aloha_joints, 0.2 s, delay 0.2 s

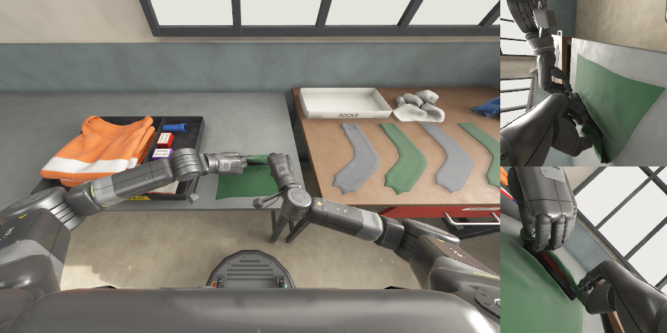R joints 33 38 -72 119 -34 -65 72, 470 -84 37, 64 0 -77, 74 24 62, 0, tips 18 46 122, 22 57 127, 8 53 126, -13 47 122, -27 49 110. L joints 51 45 -71 118 40 -45 -38, 461 67 46, 70 0 -71, 10 99 10, 26, tips 15 -26 125, 21 -68 126, 4 -68 126, -13 -68 122, -28 -70 109. Torso joints 280. Base. Head 0 52. Camera 91 0 560, 57 0 -82, 0 -100 0
[0.897, 0.785, -1.239, 2.063, 0.694, -0.778, -0.660, 0.27, 0.015, -0.026, 0.125, 0.021, -0.068, 0.126, 0.004, -0.068, 0.126, -0.013, -0.068, 0.122, -0.028, -0.070, 0.109, 0.580, 0.663, -1.250, 2.083, -0.587, -1.137, 1.260, 0.00, 0.018, 0.046, 0.122, 0.022, 0.057, 0.127, 0.008, 0.053, 0.126, -0.013, 0.047, 0.122, -0.027, 0.049, 0.110, 0.280, 0.000, 0.000, 0.000, 0.002, 0.908]

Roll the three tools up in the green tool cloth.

[0.902, 0.786, -1.237, 2.065, 0.700, -0.782, -0.660, 0.10, 0.015, -0.035, 0.125, 0.021, -0.059, 0.126, 0.004, -0.058, 0.126, -0.013, -0.060, 0.122, -0.028, -0.062, 0.109, 0.580, 0.663, -1.250, 2.083, -0.588, -1.137, 1.261, 0.00, 0.022, 0.081, 0.099, 0.019, 0.028, 0.112, 0.005, 0.040, 0.118, -0.013, 0.047, 0.122, -0.028, 0.049, 0.110, 0.280, 0.000, 0.000, 0.000, 0.001, 0.908]
